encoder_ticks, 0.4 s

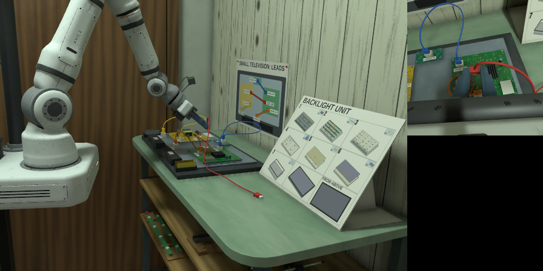R joints -31 20 135 -140 28 -19, 537 214 144, 75 11 -65, 12 -99 -3, 17. Torso joints 524. Base. Camera 330 -1092 426, 15 96 -24, 99 -15 2
1690,2273,3586,450,2366,1835,17,524,0,0,2048

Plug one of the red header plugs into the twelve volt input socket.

1641,2357,3537,430,2381,1845,0,524,0,0,2048
